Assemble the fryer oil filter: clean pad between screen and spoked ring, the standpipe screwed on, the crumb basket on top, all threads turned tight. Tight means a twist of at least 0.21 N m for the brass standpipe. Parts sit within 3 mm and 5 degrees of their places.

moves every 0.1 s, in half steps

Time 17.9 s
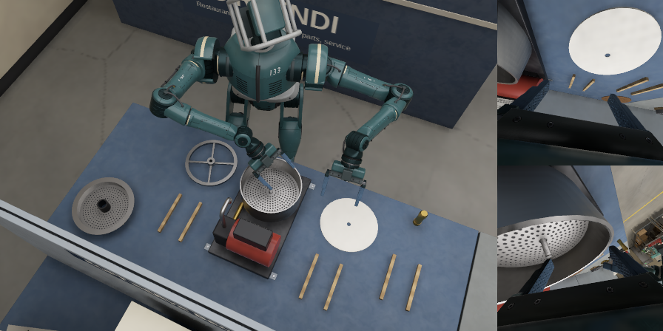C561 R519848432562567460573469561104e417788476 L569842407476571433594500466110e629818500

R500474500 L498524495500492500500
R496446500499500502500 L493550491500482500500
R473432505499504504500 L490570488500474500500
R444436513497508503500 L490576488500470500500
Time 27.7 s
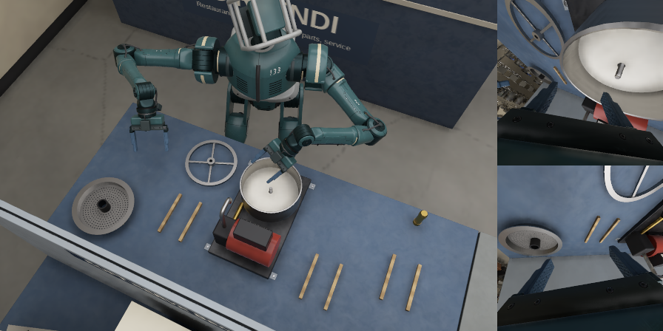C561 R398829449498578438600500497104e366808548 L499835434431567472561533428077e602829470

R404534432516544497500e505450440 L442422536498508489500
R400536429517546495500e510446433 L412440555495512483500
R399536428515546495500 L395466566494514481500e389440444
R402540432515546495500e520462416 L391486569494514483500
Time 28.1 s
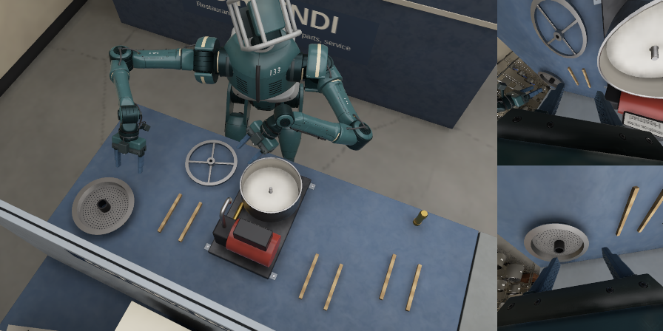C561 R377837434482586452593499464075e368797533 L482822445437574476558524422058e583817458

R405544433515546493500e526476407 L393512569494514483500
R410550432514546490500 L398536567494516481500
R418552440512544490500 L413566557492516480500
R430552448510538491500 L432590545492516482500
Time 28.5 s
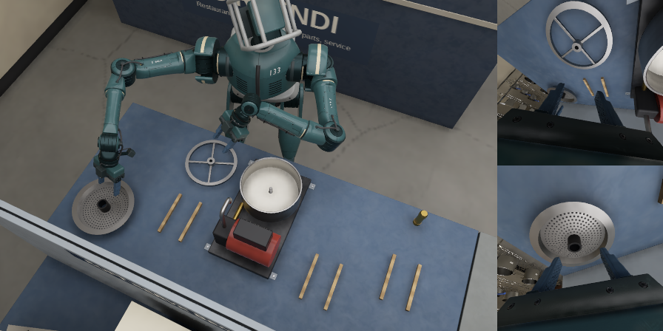C561 R357847421474592470576500435072e375794512 L460830459446582478552511415058e558811453

R449542460507530492500 L454606532493516485500
R466532470504520495500 L471610521493514485500
R482516485501510498500 L484592513493510489500
R493506495500504500500 L493562508496506492500
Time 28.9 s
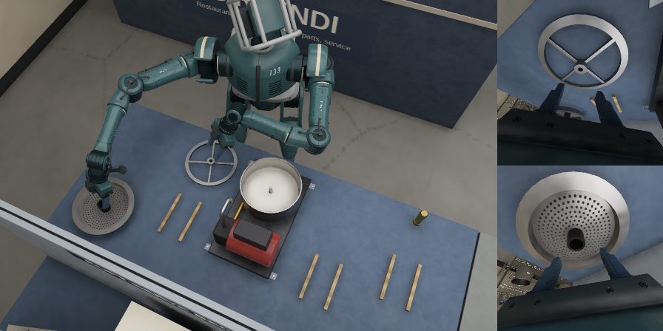C561 R349855414474594478565500424072e382797499 L453852464454586479544501410058e549818454

L498532506499504497500
L499510502
L500502500500500500500
hold
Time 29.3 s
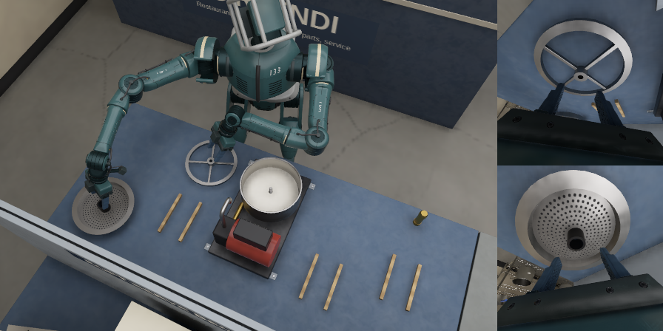C561 R349855414474594478565500424072e382797499 L452856464455587479543500410058e549820454

L500500500
hold
hold
L489518496
L479536492
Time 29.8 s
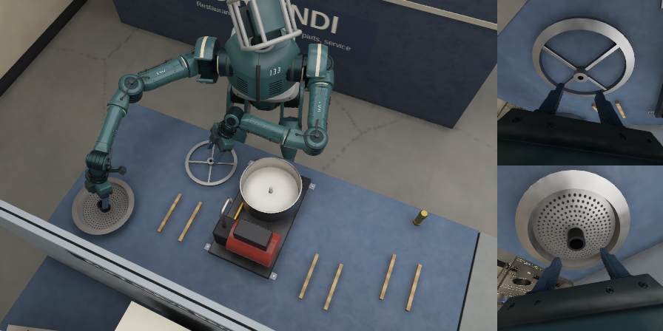C561 R349854414474594478565500424072e382797499 L451859464455587479543500410058e548820454

L477548492
L481548493
L488544498
L496534499
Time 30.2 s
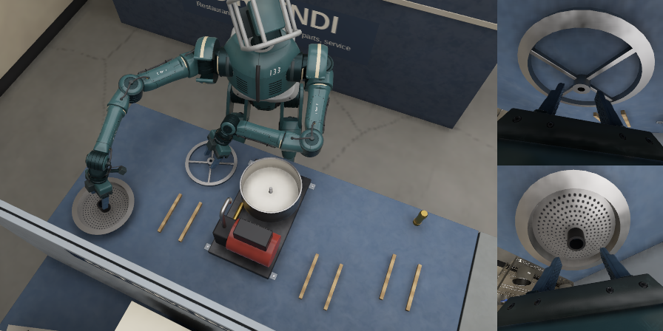C561 R349855414474594478565500424072e382797499 L447868462455587479543500410058e545825456

L500518500
L503506499
hold
hold
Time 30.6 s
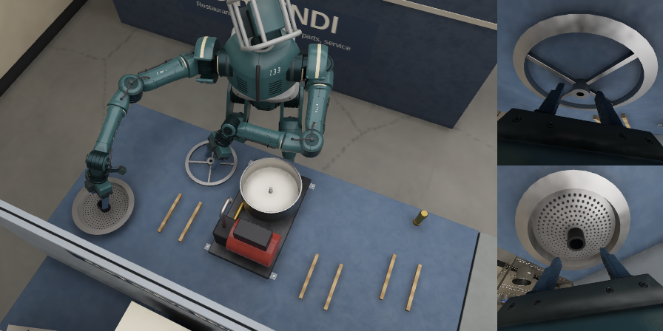C561 R349855414474594478565500424072e382797499 L447870462455587479543500410058e545826456

L500500500500500500460
L500500500500500500460
L500500500500500500463
hold
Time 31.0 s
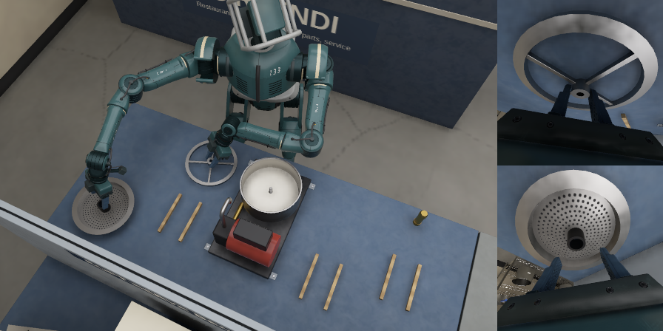C561 R349855414474594478565500424072e382797499 L447870462455587479543500410034e545826456

hold
hold
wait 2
L500472500
L500442500500498500500e495476496
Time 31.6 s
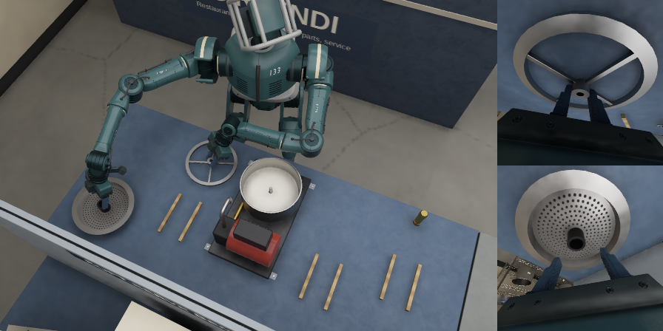C561 R349855414474594478565500424072e382798499 L448869462455587479543500410030e545826456

L496406499497494501500e491458495
L503386499497488501500e484444496
L512376492497484501500e498436495
L527382480499480502500e508438495
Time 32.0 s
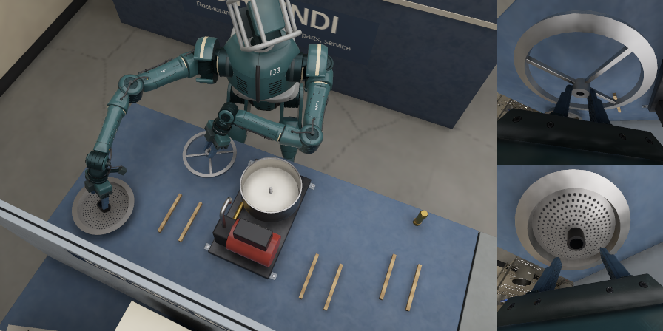C561 R349855414474594478565500424072e382797499 L449848462458587475550500413030e543815455

L552402464499476502500e539450493
L576428449499476502500e560466492
L592458440497478501500e584488493
L601478435497480501500e595500497
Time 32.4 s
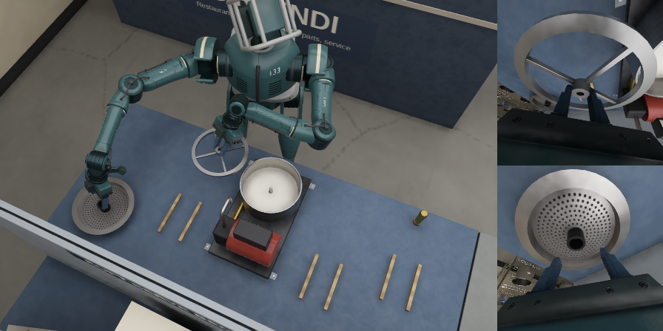C561 R349854414474594478565500424072e382797499 L463833452462587469563500423030e555808453

L603494436500480500500e599508503
L603498436500480500500e595508509
R500498500 L603500436498482499500e593512515
L603498436498482499500e590508521
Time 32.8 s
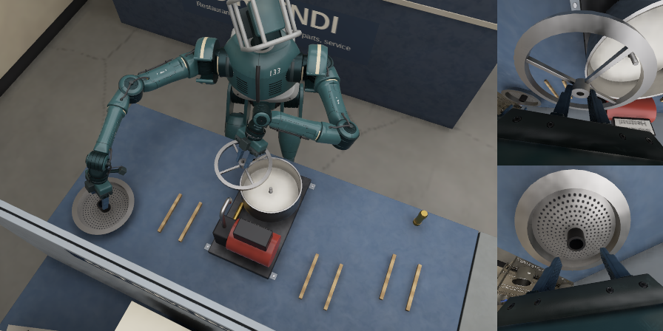C561 R349855414474594478565500424072e382798499 L486833438466587464573500432030e575811455

L599498439500482500500
L592498442500484500500
L572498454498486499500
L550496469497490501500
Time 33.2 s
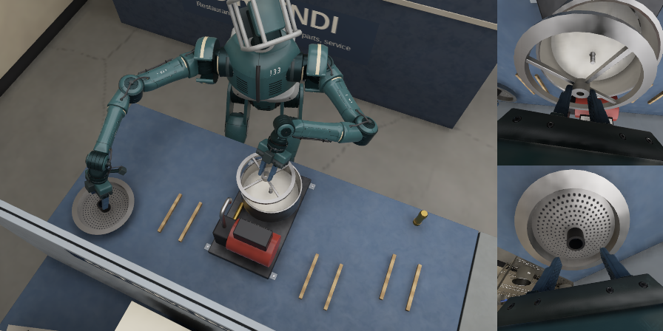C561 R349854414474594478565500424072e383797499 L505834426471587460581500441030e590812461

L524494487
hold
hold
L499494502
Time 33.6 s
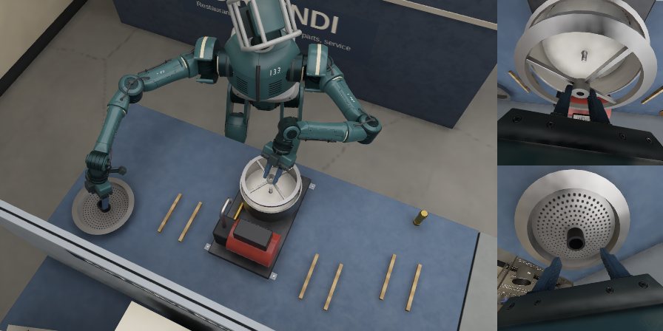C561 R349855414474594478565500424072e383797499 L508834424471587459582500443030e593812462

hold
hold
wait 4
L499510504
L500528506
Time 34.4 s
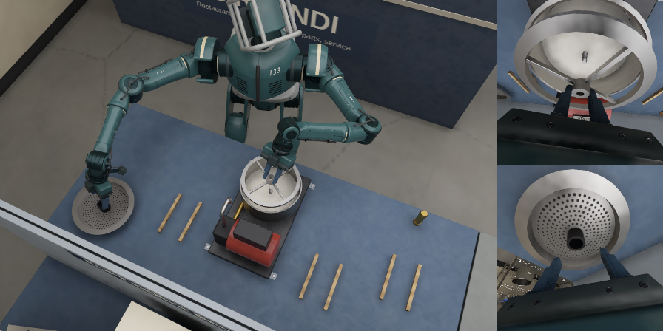C561 R349855414474594478565500424072e383797499 L508836424471587459582500443030e593813462

L500542504
L500544504
L500544504
L501538503
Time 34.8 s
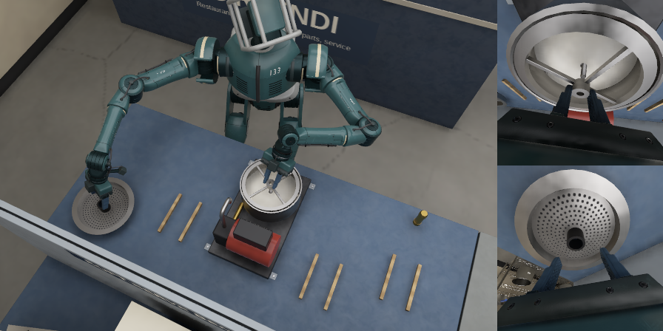C561 R349855414474594478565500424072e383797499 L508847424472586459582500443030e594818463

L501528503
L501518503
L501506503
hold
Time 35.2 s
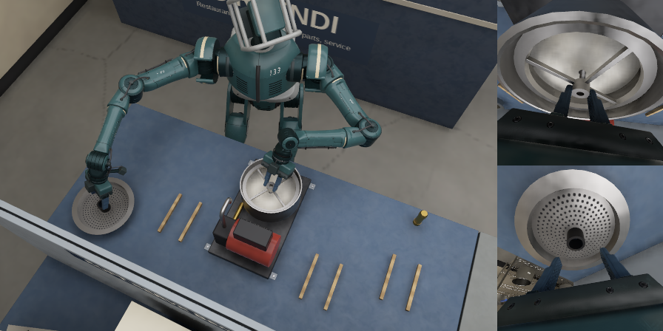C561 R349855414474594478565500424072e383797499 L508851424472586458582499443030e595821464

L499496504
hold
L499496504
L499510504
L499524504
L500532504502502501500
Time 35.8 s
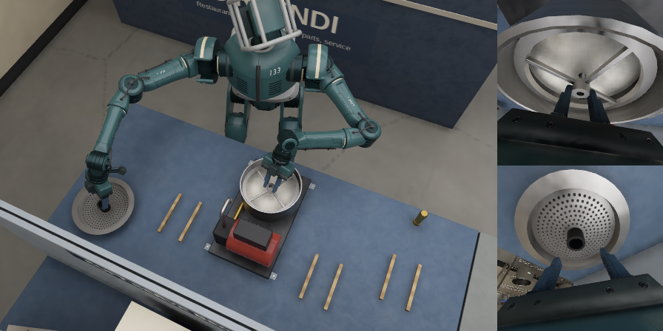C561 R349855414474594478565500424072e383797499 L508854424472586458582499443030e595822464

L500528504
L500514504
hold
L500498504
hold
L501494503500500500500
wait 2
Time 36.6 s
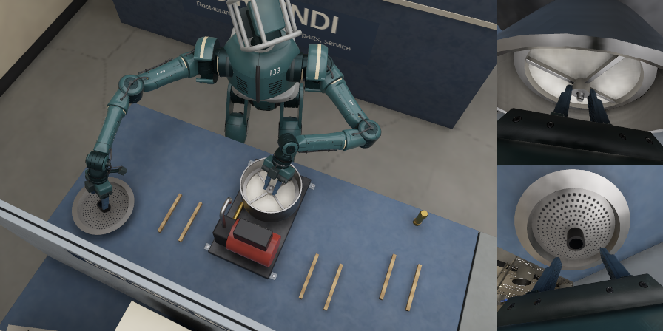C561 R349855414474594478565500424072e383798499 L508858424471586459582501442030e596824465

hold
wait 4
L501494503500500500529
L499500502
hold
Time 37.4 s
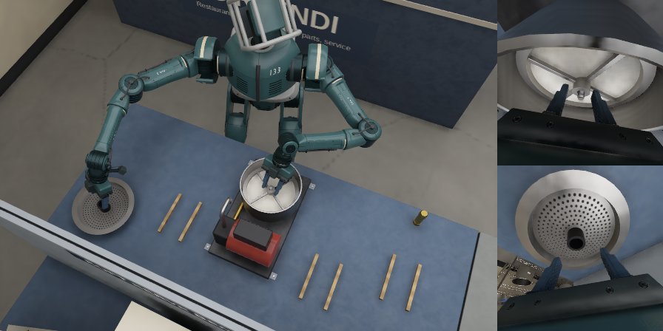C561 R349854414474594478565500424072e383797499 L508858424470586459582500442044e596824465

hold
hold
hold
hold
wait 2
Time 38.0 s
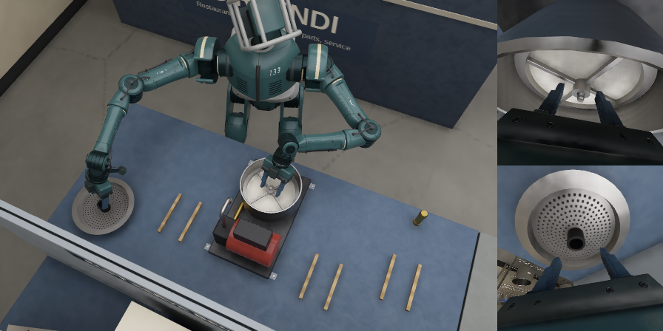C561 R349855414474594478565500424072e383797499 L508858424471586459582501442059e596824465

L500484500
L500460500501500498500
L499440502
L500432500
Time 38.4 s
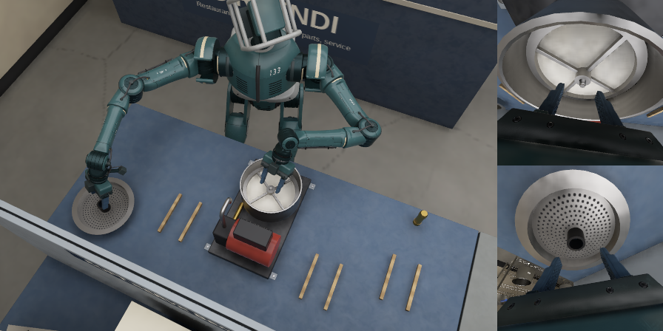C561 R349854414474594478565500424072e383797499 L508849425471587459582500442059e595821463

L517430495499494502500
L542432490497488501500
L576450484496478500500
L606474478495470502500
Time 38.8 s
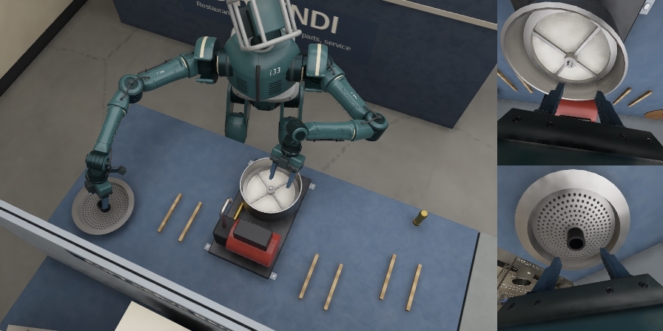C561 R349855414474594478565500424072e383797499 L519837422476586454588500453059e600814466

L625490474494466504500
L629494473495464502500
L629494475493464502500
L629494475493464502500
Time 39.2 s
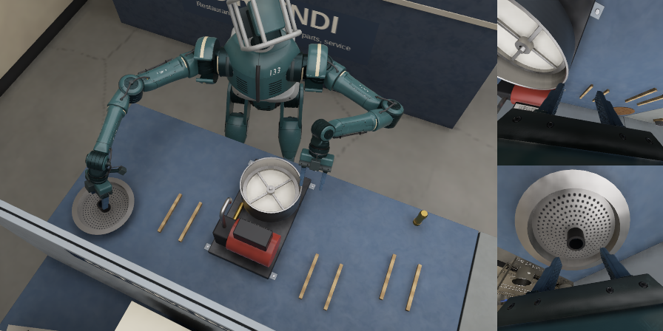C561 R349854414474594478565500424072e383797499 L544835417485583446597500474059e615814479

L631492474494464500500
L631492474494464500500
L629494475494464500500
L631494476492464499500
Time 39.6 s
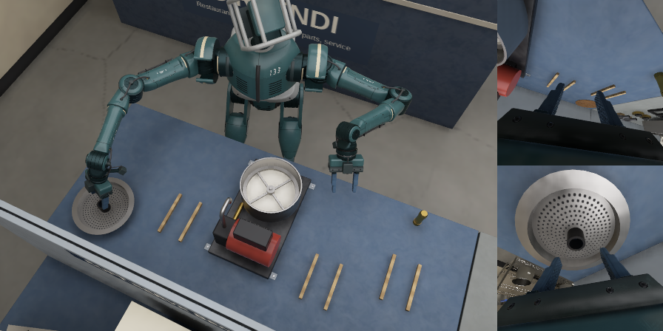C561 R349854414474594478565500424072e383797499 L575834411502580440600500504059e625814493

L631492476492464497500
L631492476492464497500
L630494478492464497500
L632496478492464497500
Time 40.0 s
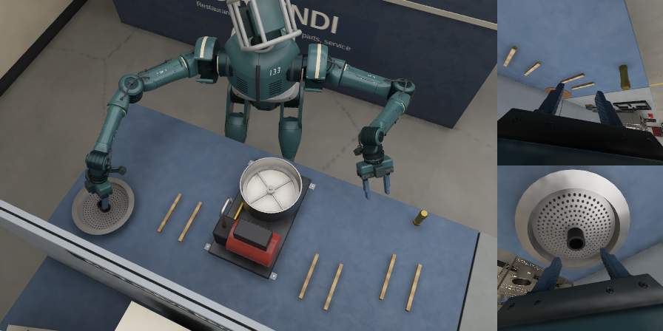C561 R349854414474594478565500424072e383797499 L604832406520576438595500530059e629813501

L632502478492464497500
L629512480493464495500
L620526482493464495500
L609536483493466495500
